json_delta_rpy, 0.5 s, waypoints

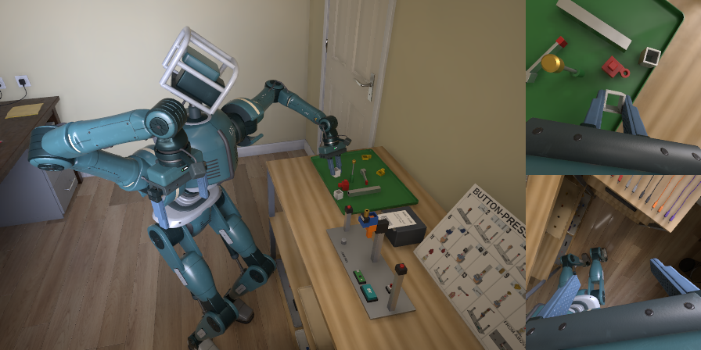R 328 -351 437, 0 0 -100, 0 -100 0, 110. L 334 472 68, 31 -15 -94, -43 -90 0, 26. Base. Camera 823 -741 916, -49 67 -56, 82 57 -4

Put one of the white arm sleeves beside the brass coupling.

{"right": {"position": {"x": 0.0, "y": -0.1, "z": -0.1}}, "left": {"position": {"x": 74.8, "y": -113.3, "z": 133.5}, "rotation": {"roll": -0.2, "pitch": -0.2, "yaw": 23.1}, "grip": 0.00}}
